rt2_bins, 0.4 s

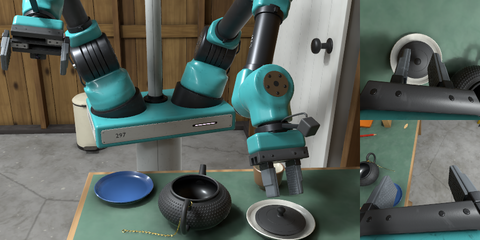R 531 -374 284, 87 -15 -47, -9 -98 16, 94. L 789 29 78, 58 -6 -82, -10 -100 0, 34. Camera 1339 -344 479, -88 28 -38, 31 95 0

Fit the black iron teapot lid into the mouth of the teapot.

0 128 128 128 128 128 128 0 131 128 105 128 128 128 164
